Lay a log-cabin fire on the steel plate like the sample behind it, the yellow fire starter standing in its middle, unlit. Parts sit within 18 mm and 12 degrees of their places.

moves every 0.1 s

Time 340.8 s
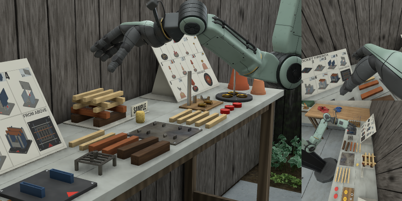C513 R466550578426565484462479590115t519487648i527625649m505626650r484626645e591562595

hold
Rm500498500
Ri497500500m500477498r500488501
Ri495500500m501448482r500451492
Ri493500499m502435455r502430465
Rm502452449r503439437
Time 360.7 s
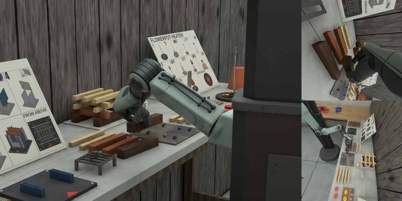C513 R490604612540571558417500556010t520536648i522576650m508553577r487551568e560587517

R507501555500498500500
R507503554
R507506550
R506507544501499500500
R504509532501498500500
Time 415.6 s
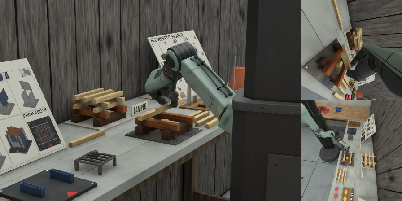C513 R514596636538571559416500554003t520540648i522570651m508554575r487552567e565586524

R515508503t502509498i501491497
R506507501
R501503500
hold
hold
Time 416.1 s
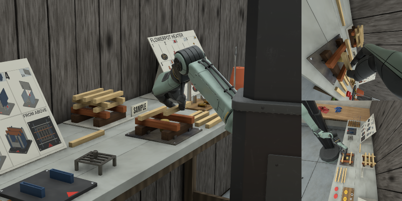C513 R518598637538571559416500554003t520539649i521570650m508554575r487552567e567587523

R498506501
R497511502
R498514501
R499513500
R500511499
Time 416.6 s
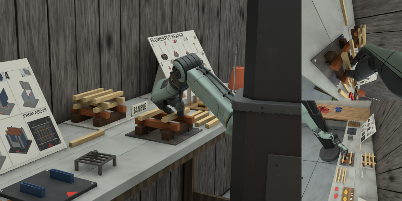C513 R518604637539571559416500554003t520539649i521570650m508554575r487552567e567587522

R500507500
R500504500
R500502500
hold
Rt501511497i501490497
Rt501509498i501492498
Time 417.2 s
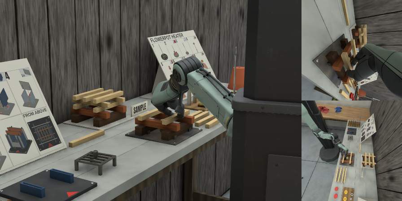C513 R518606637538571559416500554003t520540649i521570650m508554575r487552567e568587521

Rt500503499i500497499
Rt500499500i500500499
Ri500501500
Rt501499500i500501500
Rt501499500i500501500
Rt501497500i500503500
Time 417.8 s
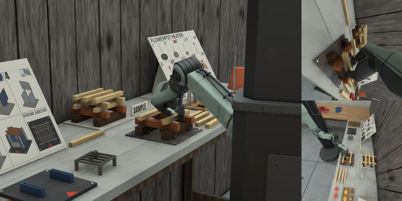C513 R517606637538571559416500554006t520537649i521572650m508554575r487552567e568587521

Rt500494500i499507500m500498503r500498504
Rt500496500m500499505r500497507
Rt499499500m500499510r500497509
Rr500498507
Rm500500504r500500505
